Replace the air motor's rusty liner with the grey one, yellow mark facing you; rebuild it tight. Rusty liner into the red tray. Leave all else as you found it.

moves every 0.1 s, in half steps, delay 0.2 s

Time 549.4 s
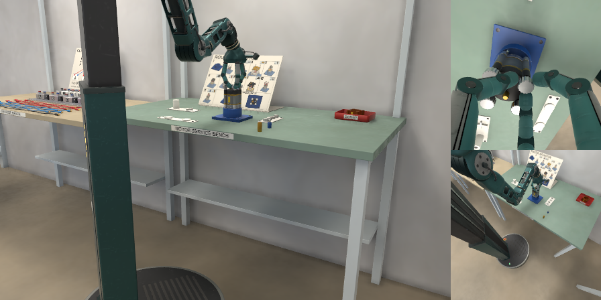C515 R510538663500600500428500431022t500479652i516509652m484509652e470500594

R500502500500554500500t500512494i486492491m515491491
R500500500500598500500
R500500500500622500500t500509496
R500498500500626500500i488493493
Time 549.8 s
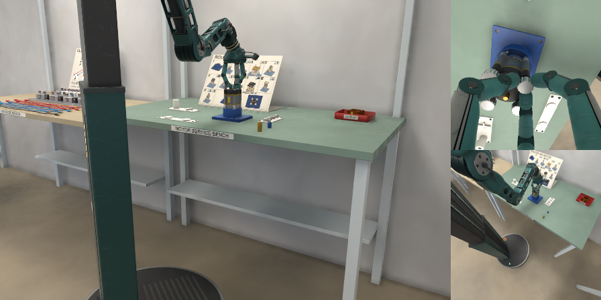C515 R510539663500600500419500442017t500483651i514508651m486508651e469500595

R501498502500626500500
R501498502498618501500
R502498499497578499500
R502498499
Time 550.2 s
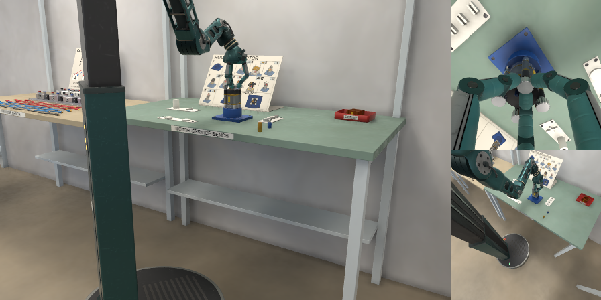C515 R510539663500600501403500525016t500483651i514508651m486508651e470493606

hold
hold
hold
hold
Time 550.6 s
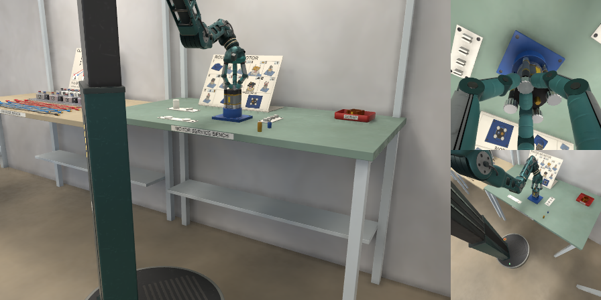C515 R510539663500600499417501556016t500483651i514508651m486508651e472489611

R500496500500494500500t500504498i493496497m507496496
R500494500502482499500t500499500i499500500m501500500
R500494500503442501500i501500500m499500500
R500496500501402502500t500499500i501500499m499501500
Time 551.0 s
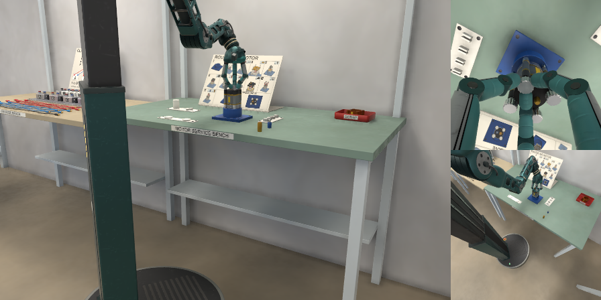C515 R510539663500600499416501554017t500483651i514508651m486508651e472489611

R499500498500378500500i500500499
R499504498500374500500
R501504497502374499500
R502502499502382499500t500497501i500500501m501500501
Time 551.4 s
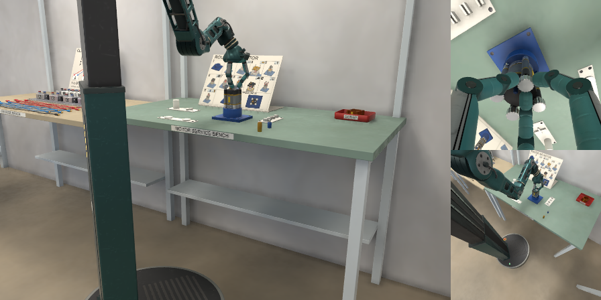C515 R510538663500600500401499488020t500481651i516509651m484509652e470495603

R502502499502426499500t500500501i499500500m502499499
R500500500502474499500t500505498i493496497m508495496
R499502498500502500500t500511495i487492493m514492492
R500500500500516500500t500510495i486492493m515492492
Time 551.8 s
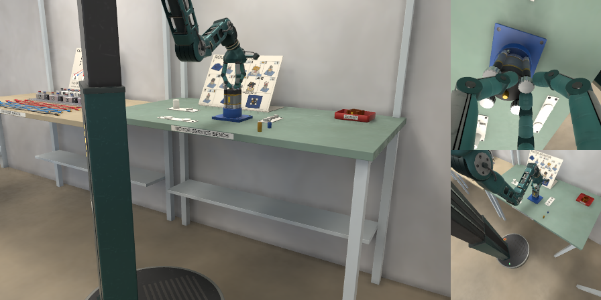C515 R510538663500600500429500430021t500480652i516509651m485509652e470500594

R500500500500554500500t500504498i492495496m509495495
R500500500500596500500
R500500500500622500500t500505498m510495495
R500500500500628500500t500507497i490494494m511494494
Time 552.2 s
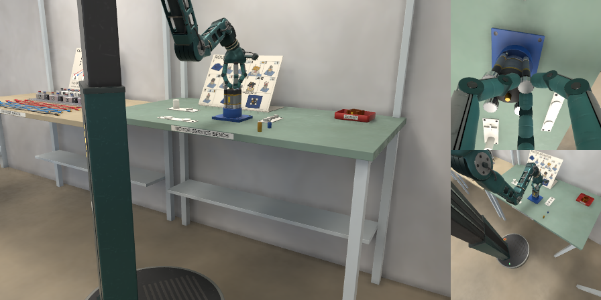C515 R510539663500600500414500450016t500483650i514508651m486508651e469500595

R500500500500628500500t500508497i489493494m513493493
R500498500498616501500t500506497i491495495m510494494
R500496500497570499500t500502499i497498498m504498498
R500494500499512498500t500499500i501500500m499500500
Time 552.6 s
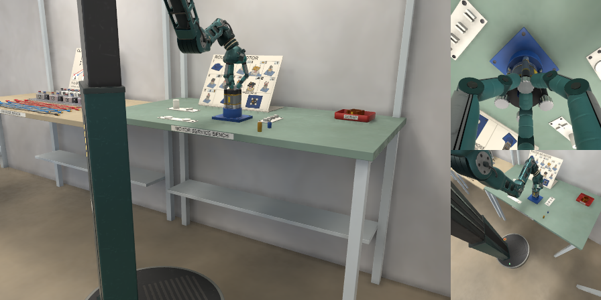C515 R510539663500600501406500535016t500483650i514508651m486508651e470493606

R500494500500448500500t500499500
R499496498501402502500
R499500498500378500500
R501504497500372500500
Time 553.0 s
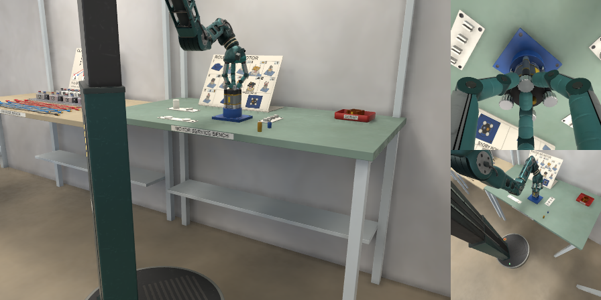C515 R510538663500600500405500532020t500481651i516509651m485509651e471491609

R502504499500372500500
R502502499502382499500t500497502i501500502m498501501
R501500502504426499500i499499502
R500500500504474501500t500501500i499499499m503498499
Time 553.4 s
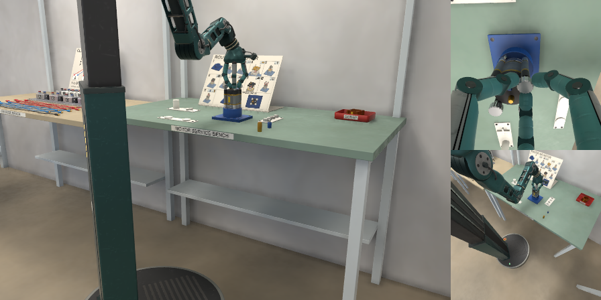C515 R510538663500600499415499447020t500481651i515509651m484509651e469499597

R500500500501502502500t500508497i491495495m511494495
R498500501501516502500t500513494i486492491m516491491
R498500501500554500500i486492492m516491491
R500500500500596500500t500506498i491495496m510494496
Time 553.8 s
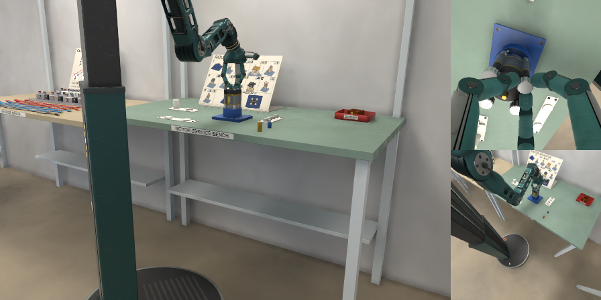C515 R510539662500600500427500431017t500482651i514508651m485509651e470500594

R500500500500622500500m510494495
R501500502500628500500t500507497i489494495m512493494
R501500502500628500500t500509496i488493493m514492492
R501500502497618499500t500510495i487493492m515492491
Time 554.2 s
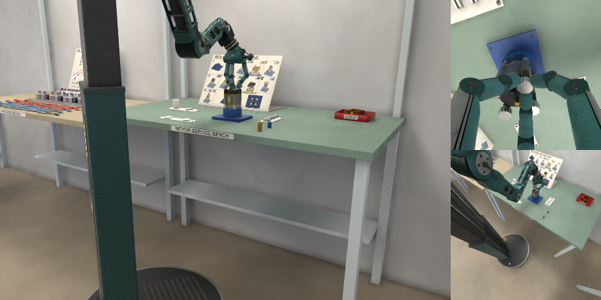C515 R510539662500600501400500492016t500483651i514508651m485508652e469497600

R501498502497576499500m515492492
R502498499
R502498499500506500500
hold
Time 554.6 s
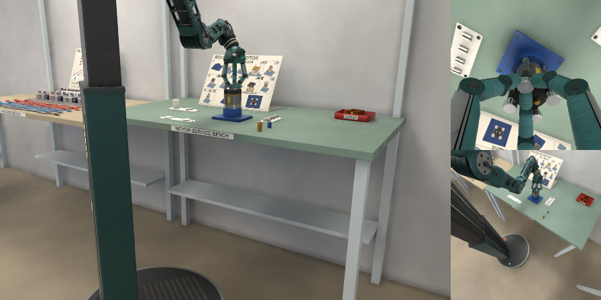C515 R510539663501600500417501555016t500483651i514508651m486508651e472489611

hold
R502496499501492502500t500507497i490494495m511494494
R502494499501480502500t500502499i496498498m504498498
R500494500501442502500t500499500i501500500m499500500
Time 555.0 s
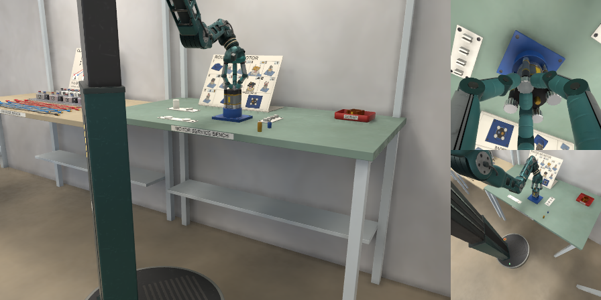C515 R510539663501600500417501556016t500483651i514508651m486508651e472489611

R500496500500402500500t500499500m499501500
R499500498502378499500t500499500i500500499
R499504498502372499500
R499504498500372500500
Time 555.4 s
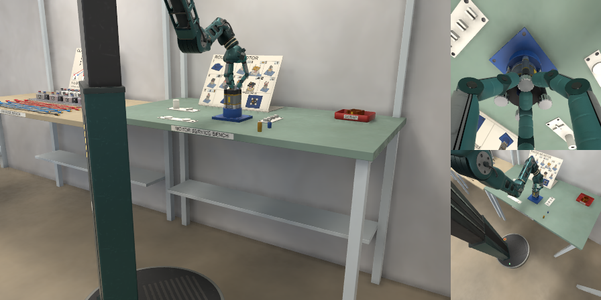C515 R510538663500600499401500511020t500481651i516509652m484509652e470493606

R502502499500382500500t500498501i500500501m501500501
R503502501502428499500t500501500m502499499
Rt500506498i493496497m508495496
R499502498500502500500t500511495i487492493m514492492
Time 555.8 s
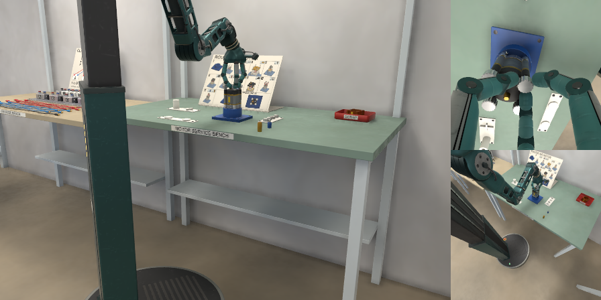C515 R510538663500600499421499439021t500481652i516509651m484509652e469500595

R499500498500516500500t500510495i486492492m515492492
R499500498500554500500t500507497i489494494m512493494
R499500498500596500500
R499500498500622500500t500508496i488493493m512493493
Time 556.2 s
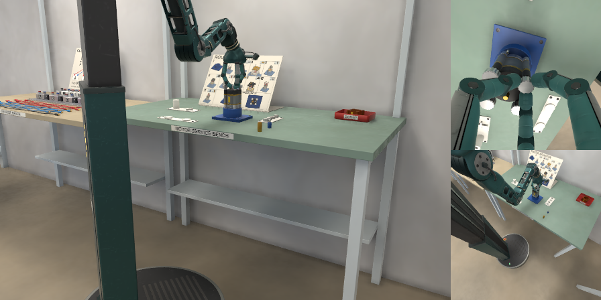C515 R510539663500600500423500436016t500484651i514508651m486508651e469500594

R500500500500626500500t500509496m514492492
R500500500500628500500
R500498500498618501500t500506497i491495495m510494494
R500496500497570499500t500502499i497498498m504498498
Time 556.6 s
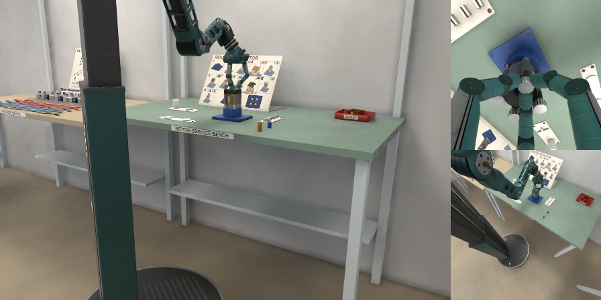C515 R510539663500600501401500514016t500484651i514508651m486508651e469496603

R500494500497512499500t500499500i501500500m499500500
R498494501500448500500t500498500m499501500
R499496498501402502500
R499500498501378502500
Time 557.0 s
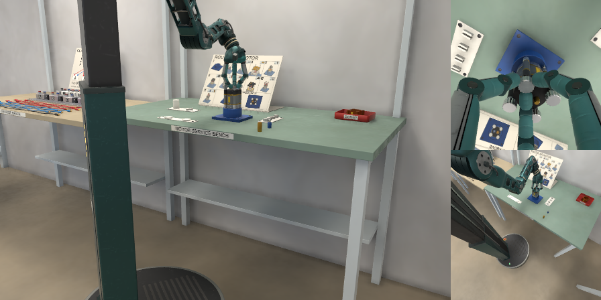C515 R510538663500600499414501551018t500483651i516509651m485509651e472490611

R501504497502374499500
R500504500502372499500
R502502499502382499500t500497501i500500501m500500501
R503500501502426499500i499499501m498501501
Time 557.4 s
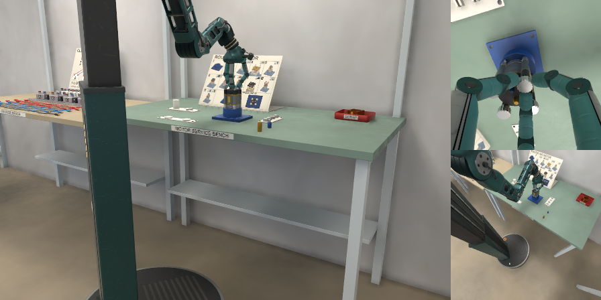C515 R510538663499600499403499477020t500481651i516509651m484509651e469497600

Rt500499501i500500501m501500500
R498500501503502501500t500506498i494496497m508496496
R498500501503516501500t500511496i488493493m514492493
R498500501500554500500t500511495i486492492m515492492
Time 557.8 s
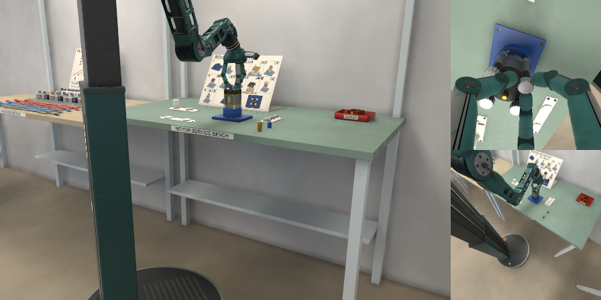C515 R511538663500600500429500430022t500479652i515509652m483510652e470500594

R500500500498596501500
R500500500500622500500t500508496
R500498500500626500500i488493493
R501498502499628498500
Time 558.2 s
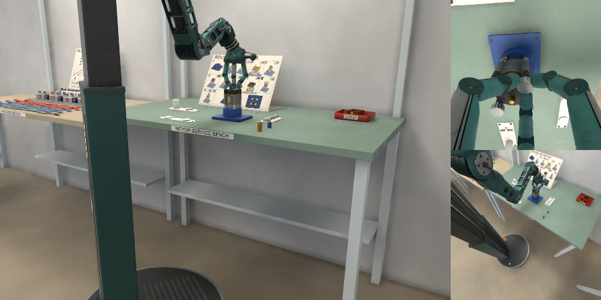C515 R510539663499600500405499469016t500483650i514508651m486508651e469499597

R501498502497618499500
R500498500499578498500
R502498499
hold
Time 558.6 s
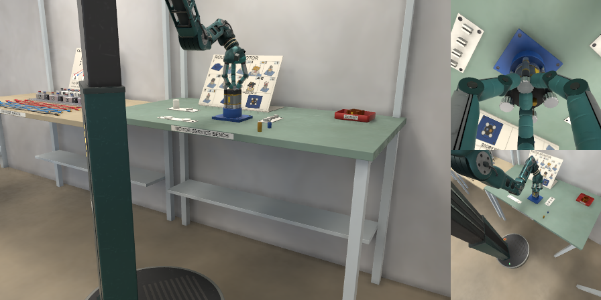C515 R510539663500600500414500551016t500483650i514508651m486508651e471491609

hold
R502496499501494502500t500504499i494496497m507496497
R502494499501482502500t500501500i499500500m501500500
R500494500500442500500t500499500i501500500m499500500
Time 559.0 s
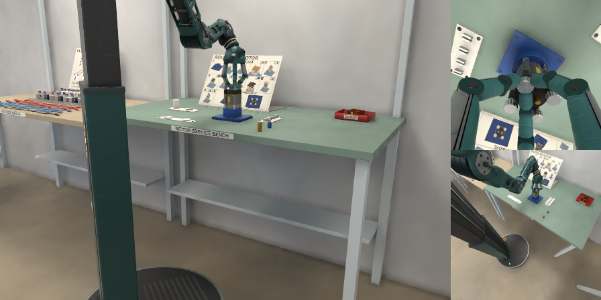C515 R510539663501600500417501556016t500483650i514508651m486508651e472489611

R500496500500400500500
R499502498500378500500
R499504498500374500500
R499504498500374500500
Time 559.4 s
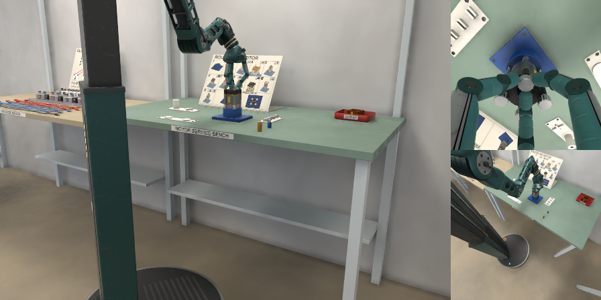C515 R510538663500600500402500521020t500481651i516509652m485509651e470493606

R502502499502382499500t500497502i499500501m498501501
R502502499502426499500t500501500i496498499m504498499
R500500500502474499500t500507497i490494495m510494495
R500500500500502500500t500512494i485491491m516491491
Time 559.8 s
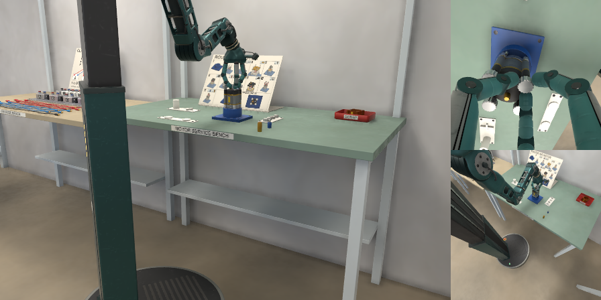C515 R510538663500600500426500433021t500480652i516509652m484509652e469500595

R500500500500516500500t500507496i488493493m512493493
R500500500500554500500t500504498i491495495m509495495
R500500500500598500500
R500500500500622500500t500505498m510495495
